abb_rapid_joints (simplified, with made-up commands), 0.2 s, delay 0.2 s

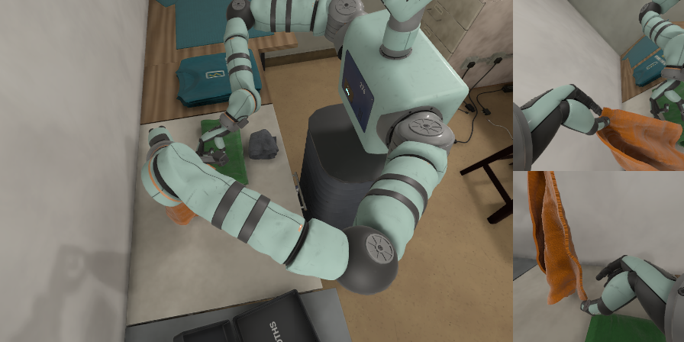R joints 91 43 -91 112 37 -64 163, 523 47 980, 19 68 -71, 98 -19 8, 29, tips 13 11 104, 13 68 105, 5 37 62. L joints 96 69 -68 84 148 -61 -19, 576 144 1186, 14 -31 -94, -39 85 -34, 0, tips 15 -33 103, 14 -47 105, 6 -38 52. Torso joints 249. Base. Camera 426 501 1648, -4 -51 -86, -98 17 -5
T_ROB_R: MoveAbsJ [90.9,42.8,-90.9,112.2,37.0,-63.7,163.5], v10, fine, tool0;
T_ROB_R: g_MoveTo 29.0;
T_ROB_R: Set_thumb [12.7,10.9,104.4];
T_ROB_R: Set_index [13.0,68.3,105.2];
T_ROB_R: Set_middle [4.8,36.7,62.5];
T_ROB_L: MoveAbsJ [96.2,69.1,-67.6,83.9,147.6,-60.7,-18.8], v10, fine, tool0;
T_ROB_L: g_MoveTo 0.0;
T_ROB_L: Set_thumb [14.9,-32.8,103.2];
T_ROB_L: Set_index [13.7,-47.2,104.5];
T_ROB_L: Set_middle [5.6,-37.9,52.3];
Set_torso [249.2];
Set_base [0.0,0.0,0.0];

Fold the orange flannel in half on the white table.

T_ROB_R: MoveAbsJ [84.9,37.7,-84.7,107.2,36.7,-64.4,157.0], v150, fine, tool0;
T_ROB_R: g_MoveTo 29.2;
T_ROB_R: Set_thumb [12.8,10.6,104.4];
T_ROB_R: Set_index [13.1,68.5,105.2];
T_ROB_R: Set_middle [4.8,36.9,61.9];
T_ROB_L: MoveAbsJ [96.2,69.1,-67.6,84.0,147.6,-60.7,-18.8], v10, fine, tool0;
T_ROB_L: Set_thumb [14.5,-42.4,99.4];
T_ROB_L: Set_index [15.5,-36.5,100.3];
T_ROB_L: Set_middle [5.5,-37.3,53.2];
Set_base [-0.1,0.0,0.0];
